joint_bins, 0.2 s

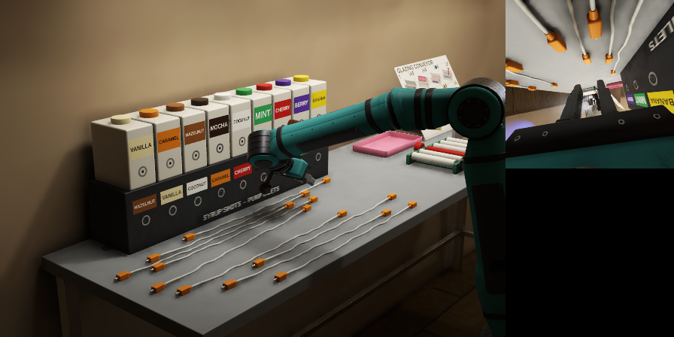R joints -4 6 105 -52 89 115, 667 -136 78, -15 -80 -59, 98 -19 0, 26. Camera -175 1549 700, 49 -82 -30, -86 -51 -2

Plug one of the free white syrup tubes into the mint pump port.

131 129 133 127 122 131 60
